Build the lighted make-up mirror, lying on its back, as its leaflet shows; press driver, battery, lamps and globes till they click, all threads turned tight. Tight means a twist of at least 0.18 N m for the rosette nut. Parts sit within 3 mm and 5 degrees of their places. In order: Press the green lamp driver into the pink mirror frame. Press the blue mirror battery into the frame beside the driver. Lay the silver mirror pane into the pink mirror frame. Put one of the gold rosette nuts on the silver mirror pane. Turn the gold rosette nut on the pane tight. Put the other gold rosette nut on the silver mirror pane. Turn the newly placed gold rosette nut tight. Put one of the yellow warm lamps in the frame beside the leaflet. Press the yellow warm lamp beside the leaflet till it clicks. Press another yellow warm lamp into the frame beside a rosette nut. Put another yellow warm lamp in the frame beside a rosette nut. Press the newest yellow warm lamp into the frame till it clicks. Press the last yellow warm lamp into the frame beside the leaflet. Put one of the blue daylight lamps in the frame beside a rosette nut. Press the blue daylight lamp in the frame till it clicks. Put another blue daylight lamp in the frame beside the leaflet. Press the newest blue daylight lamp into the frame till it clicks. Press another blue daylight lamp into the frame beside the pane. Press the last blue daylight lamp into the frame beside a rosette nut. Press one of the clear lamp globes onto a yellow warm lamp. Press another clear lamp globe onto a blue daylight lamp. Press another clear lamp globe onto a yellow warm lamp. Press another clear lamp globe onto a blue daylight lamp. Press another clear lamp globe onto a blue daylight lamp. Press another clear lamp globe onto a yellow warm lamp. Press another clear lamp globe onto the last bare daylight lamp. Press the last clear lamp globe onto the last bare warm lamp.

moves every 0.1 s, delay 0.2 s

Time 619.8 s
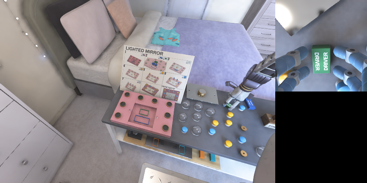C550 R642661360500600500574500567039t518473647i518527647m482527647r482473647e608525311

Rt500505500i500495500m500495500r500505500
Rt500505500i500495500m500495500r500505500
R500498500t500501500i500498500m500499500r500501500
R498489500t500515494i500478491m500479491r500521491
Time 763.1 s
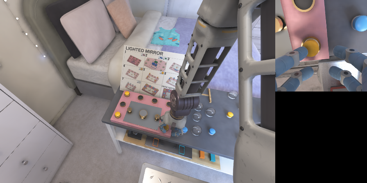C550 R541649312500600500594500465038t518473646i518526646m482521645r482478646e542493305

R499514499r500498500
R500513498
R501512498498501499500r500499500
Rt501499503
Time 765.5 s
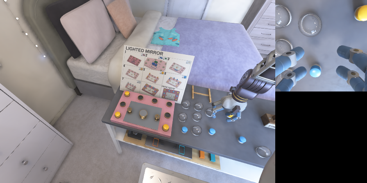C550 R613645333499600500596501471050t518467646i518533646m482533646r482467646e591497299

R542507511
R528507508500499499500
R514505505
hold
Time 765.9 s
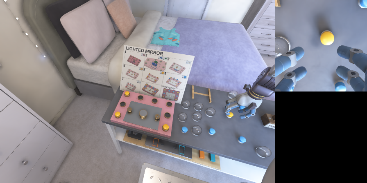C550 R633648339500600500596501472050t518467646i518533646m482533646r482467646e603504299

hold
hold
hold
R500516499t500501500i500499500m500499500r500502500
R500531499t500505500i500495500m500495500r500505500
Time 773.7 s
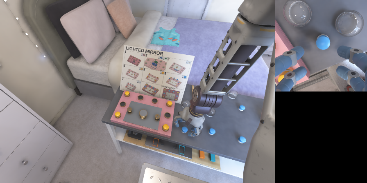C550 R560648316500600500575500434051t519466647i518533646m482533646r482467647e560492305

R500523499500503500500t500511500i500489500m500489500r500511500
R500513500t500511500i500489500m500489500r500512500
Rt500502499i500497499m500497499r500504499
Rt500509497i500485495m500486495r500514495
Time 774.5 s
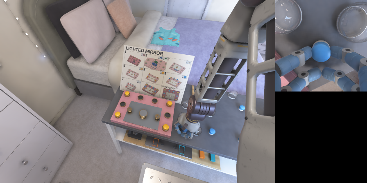C550 R560661316500600500570500428023t518481646i518520645m482506640r482494640e561505316

R496475502t500526488
R486463507500499500500
R473458512500498500500
R459465518500497500500
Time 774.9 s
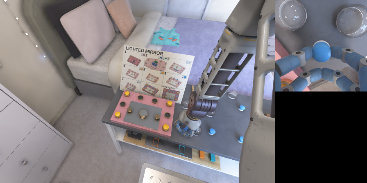C550 R559654316500600500570500428022t518482645i518520646m482506641r482495641e560499312

R449477523499496500500
R443488526499495500500
R442495526500495500500
R442500526500494501500
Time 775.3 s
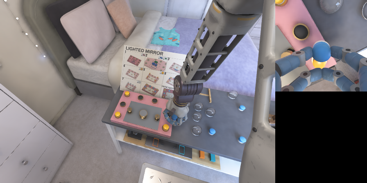C550 R541641324500600500573500432022t518482645i518520646m482506641r482496641e546488300

R442500526500494501500
R442500526500494501500
R442501526500494501500
R443502526500494501500
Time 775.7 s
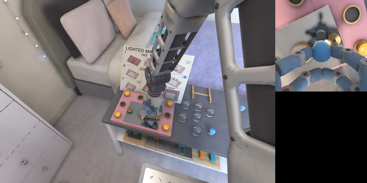C550 R519640334501600500578499438022t518482645i518520646m482506641r482496641e530491300

R443503525501495501500
R444507525501495500500
R448512523500496500500
R460514518500497501500
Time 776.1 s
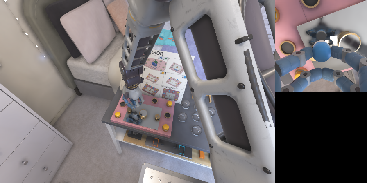C550 R490641346500600500584500445022t518482645i518520646m482506641r482496641e516498303

R473512512
R486507507
hold
hold
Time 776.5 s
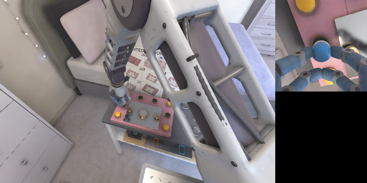C550 R475647353500600500586500449022t518482645i518520646m482506641r482496641e506508306

hold
R501509499
R502518498
R502518498
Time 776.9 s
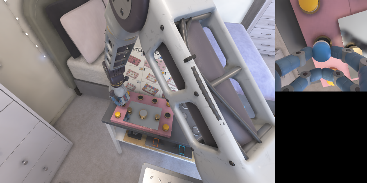C550 R474647353500600500586500449022t518482645i518520646m482506641r482496641e505509307

R500512499
hold
R500502500
hold
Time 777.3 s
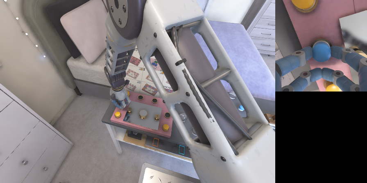C550 R475654353500600500586500449022t518482645i518520646m482506641r482496641e504513309

hold
R500501500t500514495i500479493m500489495r500511495
Rt500501500i500499500m500499500r500501500
Rt500499500i500501500m500501500r500499500
hold
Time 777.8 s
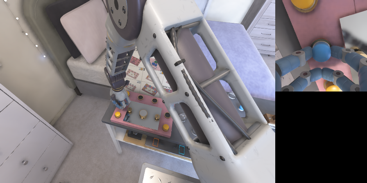C550 R475654353500600500586500449023t518481646i518520646m482506641r482495642e504513309

R500501500t500500499m500500499r500500499
R500499500t500499500i500500499m500500499r500500499
R501490500t500496500i500504500m500505501r500495501
R503482498t500494500i500506500m500512503r500487503
R511485493t500495500m500514504r500485504
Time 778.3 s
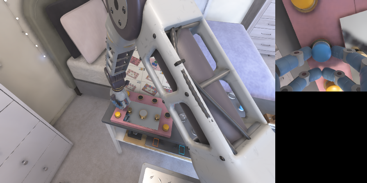C550 R475654353500600500586500449027t518479646i518522646m482508641r482493641e504513309

R517495489t500498501i500502501m500512504r500487504
R513505492t500501500i500499500r500492502
R505510497t500501500i500498500m500504501
R501512499t500501500i500498500
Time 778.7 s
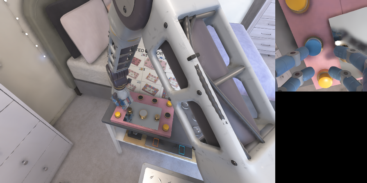C550 R479649350500600500586500449038t518473646i518528646m482521645r482479645e507508307

R500514498r500499500
R501514497
R502512497t501498503
R502512497497500498500
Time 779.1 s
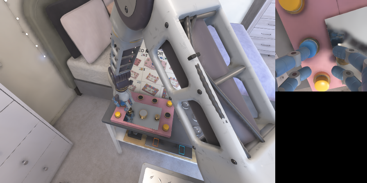C550 R479651350499600502586502449034t518476645i518526646m482525646r482475646e507509307

Rt501496504
hold
R503511497t501492504i500503500m500503500r500497500
R503503498t501487503i500506500m500507500r500493500
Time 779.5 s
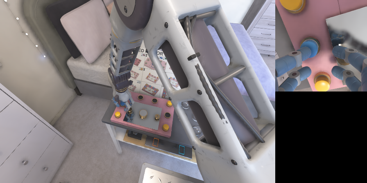C550 R479651350498600503586503449032t518477645i518526646m482525646r482475646e507508307

R504494499t501484503i500507500m500508500r500492500
R507489499t500485502
R513487496t500496499
R528491491499498500500t499504498
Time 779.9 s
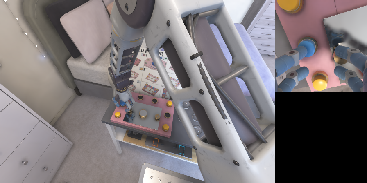C550 R480650349499600501586501449048t519467648i518530646m482530646r482470646e508507306

R543494486499497500500
R554496483500496499500t500504499
R557498482500496499500t500502500
R558499482500495500500
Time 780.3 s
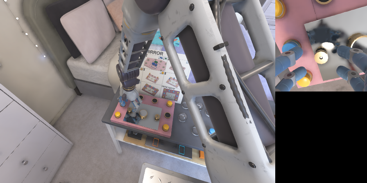C550 R489646347499600500587501450053t519464647i518533646m482533646r482467646e515501305

R558500482500495500500
R558500481500495499500
R557500481500494499500
R557500481500494500500
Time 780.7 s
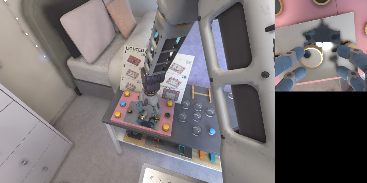C550 R517645338499600500590501457050t518467647i518533646m482533646r482467646e529495305

R558500482500494500500
R558500482499494499500
R558500481499494499500
R558500481500494499500
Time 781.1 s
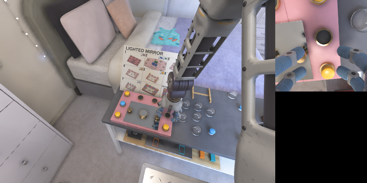C550 R539645331499600501593501464050t518467647i518533646m482533646r482467646e546492304

R558500481500494499500
R558501482500495500500
R558503481500495500500
R557505481500495499500
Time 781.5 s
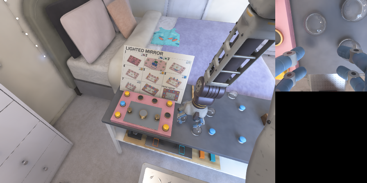C550 R567645322500600500596500474050t518467647i518533646m482533646r482467646e564490302

R553506483500496499500
R542507487
R529507490500498499500
R514504495
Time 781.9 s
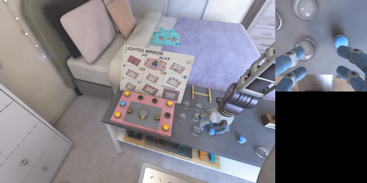C550 R591647315500600500598500480050t518467647i518533646m482533646r482467646e584492297

R505501499
hold
hold
R499516500t500502500i500499500m500499500r500501500
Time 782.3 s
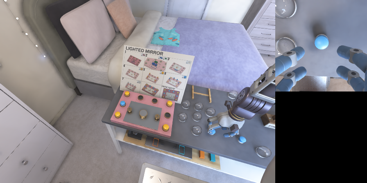C550 R599648312500600500598500482050t518467647i518533646m482533646r482467646e590494296

R499531500t500505500i500495500m500495500r500505500
R500532500t500508500i500492500m500492500r500508500
R500522499t500510500i500489500m500490500r500511500
R500512500t500511500i500488500m500489500r500511500
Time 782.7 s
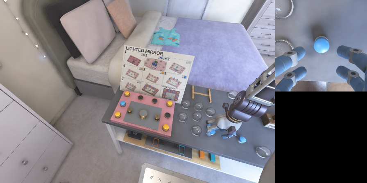C550 R599655312500600500598500482047t518469647i518532646m482532646r482468646e593499301

Rt500511500i500488500m500489500r500511500
Rt500502500i500499500m500494500r500504500
Rt500499499i500501499m500496500r500504500
R500501500t500507497i500491497m500495498r500505498
